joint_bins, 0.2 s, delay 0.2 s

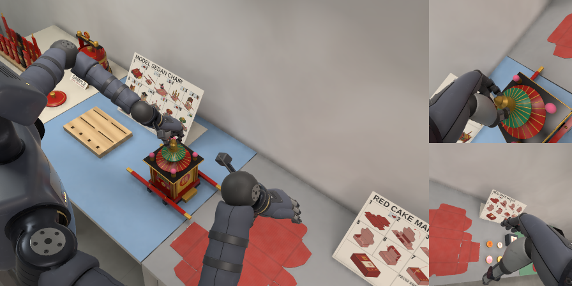R joints 74 59 -46 111 66 -94 40, 540 -300 550, 0 0 -100, 100 0 0, 96, tips 15 -12 123, 21 106 124, 4 106 125, -13 107 122, -28 104 102. L joints 78 59 -107 111 34 -56 81, 532 269 257, 0 1 -100, -100 -9 0, 10, tips 16 -29 124, 15 -65 125, 6 -43 66, -10 -40 59, -21 -40 54. Torso joints 919. Camera 160 -680 1353, 34 59 -73, 89 -45 6

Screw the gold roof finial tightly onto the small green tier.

127 128 128 129 128 128 129 255 128 128 128 128 128 128 128 128 128 128 128 128 128 128 128 149 125 101 114 188 167 40 0 127 130 128 127 127 128 128 127 127 128 128 128 128 128 128 129
